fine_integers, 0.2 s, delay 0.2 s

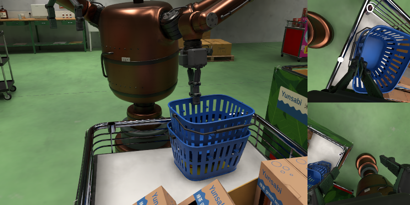R 509 45 463, 0 0 -100, 0 -100 0, 138. L 305 473 221, 10 16 -98, 54 82 19, 3. Camera 1101 852 557, -76 -54 -37, -58 82 -1
50854,4507,46252,-31396,17,12,13800,30535,47288,22093,8874,29453,2836,284

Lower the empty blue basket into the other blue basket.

50840,4481,46258,-31392,16,13,13800,30434,47262,19366,8866,29415,3000,0
